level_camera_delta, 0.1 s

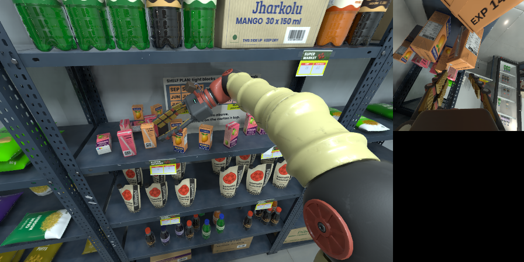R -118 289 472, -83 55 -8, 31 34 -89, 58. Base. Head -10 32. Camera 400, 0 53 85, 100 0 0

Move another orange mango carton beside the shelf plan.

R495493525483503501500 B500500500 E500501
